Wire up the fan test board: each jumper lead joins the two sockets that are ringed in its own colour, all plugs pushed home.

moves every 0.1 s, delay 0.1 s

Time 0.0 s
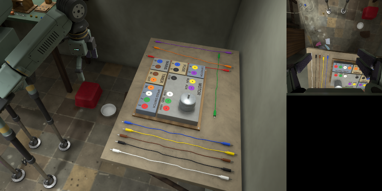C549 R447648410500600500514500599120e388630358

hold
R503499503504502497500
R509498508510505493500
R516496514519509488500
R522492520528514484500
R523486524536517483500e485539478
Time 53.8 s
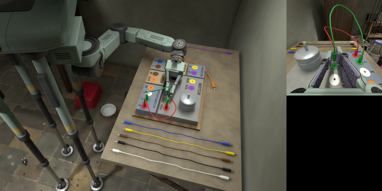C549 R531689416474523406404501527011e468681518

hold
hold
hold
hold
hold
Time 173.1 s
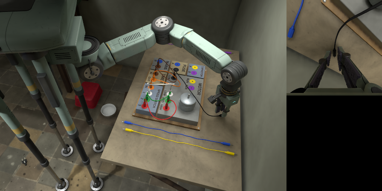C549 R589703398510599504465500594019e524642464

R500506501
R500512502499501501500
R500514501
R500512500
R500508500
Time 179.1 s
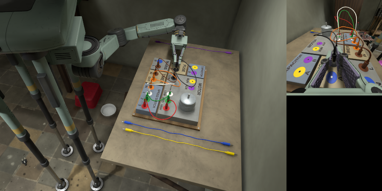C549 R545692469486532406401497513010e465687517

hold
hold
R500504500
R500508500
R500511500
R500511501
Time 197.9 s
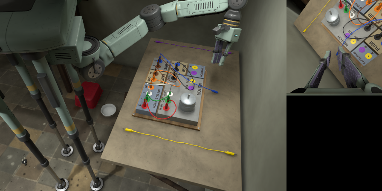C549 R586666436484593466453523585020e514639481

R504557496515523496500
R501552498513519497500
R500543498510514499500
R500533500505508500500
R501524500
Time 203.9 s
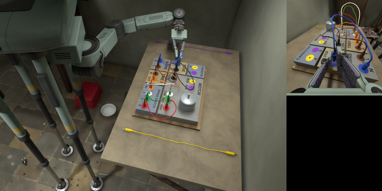C549 R548691479494539408400498506010e463677520

R500503500
hold
hold
hold
R500504500
R500508500
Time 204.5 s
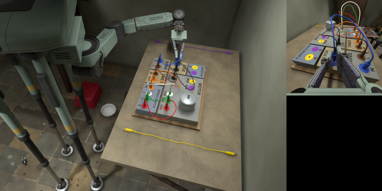C549 R548692479494539408400498506010e463678519

R500511501
R500510501
R500511501
R500512501501500501500
R500512500
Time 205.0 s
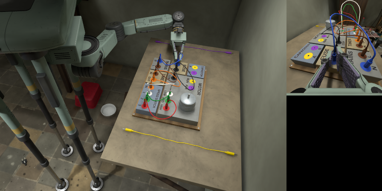C549 R548695479494537407400499506011e463680519

R501510500
R500505501
R500500501e500492502
Re499492502
R500499501
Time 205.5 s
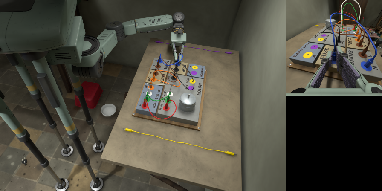C549 R548696479493538408400498506010e463680519

hold
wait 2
R500498501500500500510
R500498501500500500509
hold
hold
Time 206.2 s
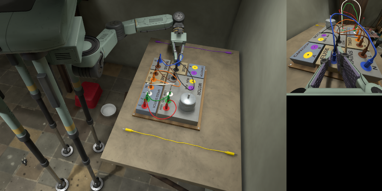C549 R548695479493538408400498506016e463679519

R500499501
R500492507
R501483513501500500500
R500469515506497504500
R498456514511494508500
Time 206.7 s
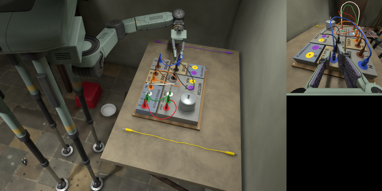C549 R548692482493539408400498506020e464676520

R496448514515490510500
R495447515518487512500
R491451522519485513500e487439496
R488460531519485512500e485443492
R485472541519484511500
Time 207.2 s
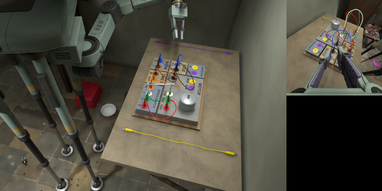C549 R545665491500563422403480483020e460649520

R483484546519484511500
R483493549520484511500
R483498550520484510500
R483501550520484510500e494486495
R482505550520484511500e497495498
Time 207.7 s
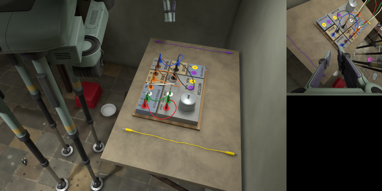C549 R536656519505589454421475444020e452628515

R484515548519484511500e498501501
R487528542517484511500
R491542531516483511500
R494553519516483510500
R498558508515484509500
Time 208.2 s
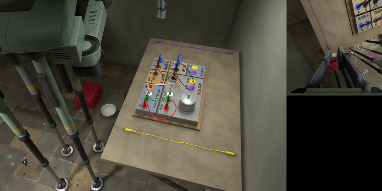C549 R529670540494599485449485416020e450629516

R500559502514484508500
R501555498512486506500
R501546498509489504500
R500535499505494502500
R500525500502498501500
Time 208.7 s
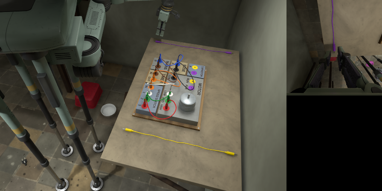C549 R528697541484599503471499404020e450634517

R501513500
hold
R500499499
hold
R500500500
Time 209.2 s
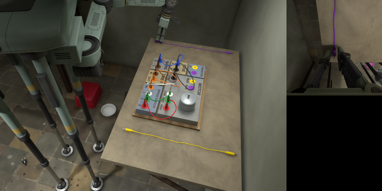C549 R529704541483598505473500404020e451636518

R500506500
R499511499500499500500
R500513499
R500511500
R500508500
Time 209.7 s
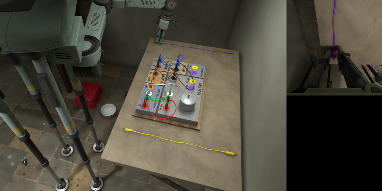C549 R528707541483598505474500403020e451638519

R500505500500500500480
R500502500
hold
hold
hold
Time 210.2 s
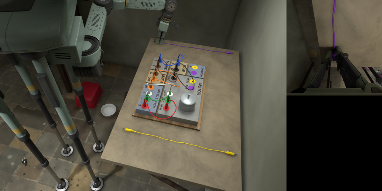C549 R528709541483598504474500404011e451639519

hold
R500499501
R500490500
R501479499499501499500
R503465494493505499500
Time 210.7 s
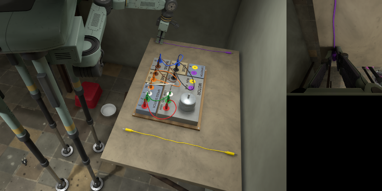C549 R528708541483598505474500403011e451638519

R506457488487510498500
R512455478484513497500
R517457468482515496500
R520461461481516496500
R521465460481515496500
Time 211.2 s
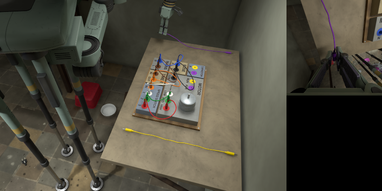C549 R533686532487598485456481412011e454634517

R522466459481515495500
R521466460482515494500
R522465459481515493500
R522465459481514493500
R521467460481514493500e526496489
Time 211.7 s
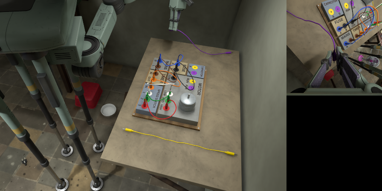C549 R546665508489588453429460442011e470636514

R522466459481514492500e525485484
R522466459481513491500e524482482
R522467459481512491500e522485481
R521469457482512490500e524491484
R521472454483512490500e523500486
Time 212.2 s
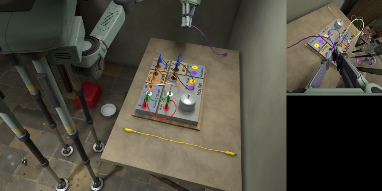C549 R556648488486571431414457474011e481629506

R518487450484511491500e516511494
R514503445484510491500e509518503
R506523449484509491500e499526512
R499538455485508491500
R496548461485508491500
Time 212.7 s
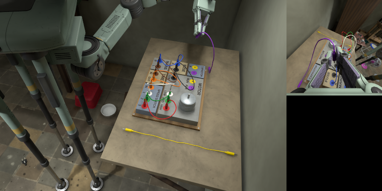C549 R564645461481551416405470504010e489635504

R495551466485507490500
R494556468484507489500e498555511
R494556472484507489500e501555506
R495553478487506491500e500549501
R497546485492503494500
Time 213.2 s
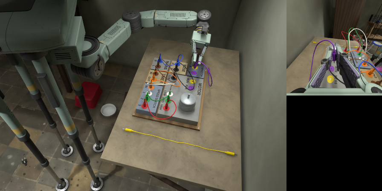C549 R562673442475528407403493524010e488662511

R498534490497501497500
R498523493
R499512497
R500505500500500500500
hold
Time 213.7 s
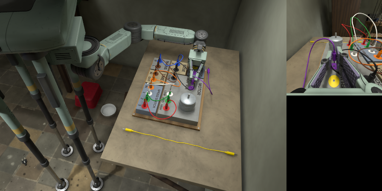C549 R561689436474523406404500527010e488675510

hold
hold
hold
R500489500
R500477498
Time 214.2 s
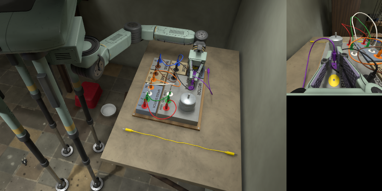C549 R561689436474523406404500527010e488675510

R502464493e503479500
R504455485
R508452472
R511455462
R512457455e524477483
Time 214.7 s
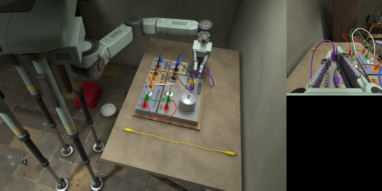C549 R563670430474523406404500527010e491665508

R512461455e522477482
R512463456e522479480
R511469463e519483481
R502496495e502498498
R492525529e485515516
